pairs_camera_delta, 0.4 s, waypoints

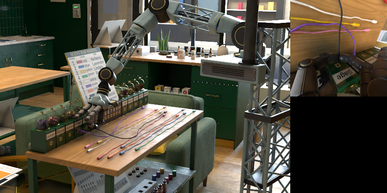R -262 156 2229, -24 93 -27, -35 -34 -87, 4, tips 0 -15 158, 30 123 158, 0 12 161, -30 124 158. Base. Camera 1569, 2 -98 -22

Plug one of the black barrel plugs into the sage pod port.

position x=-6 y=-1 z=+3 rotation rx=+0.0 ry=+0.0 rz=+0.1 grip=-4 thumb thumb_x=+0 thumb_y=+9 thumb_z=-6 index index_x=+0 index_y=+2 index_z=-2 middle middle_x=+0 middle_y=-11 middle_z=-6 ring ring_x=+0 ring_y=-1 ring_z=+1 | base forward=+0 left=+0 turn_left=+0.0
